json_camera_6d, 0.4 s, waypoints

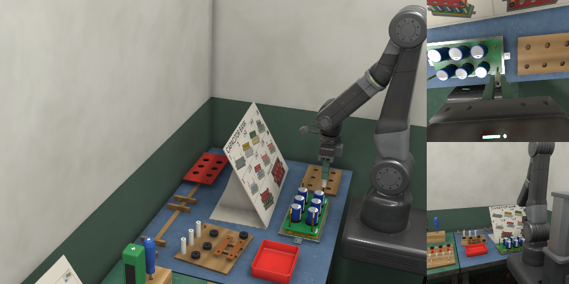R 373 107 1782, -2 90 43, 33 -40 85, 13. Base. Camera 1766, 2 -90 -43
{"arm": {"position": [0.373, 0.107, 1.782], "rotation": [-0.943, -0.161, 0.292, 0.333, -0.400, 0.854], "gripper": 0.013}, "base": [0.000, 0.000, 0.000]}

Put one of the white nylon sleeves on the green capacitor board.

{"arm": {"position": [0.373, 0.114, 1.785], "rotation": [-0.943, -0.161, 0.291, 0.332, -0.401, 0.853], "gripper": 0.000}, "base": [0.000, 0.000, 0.000]}
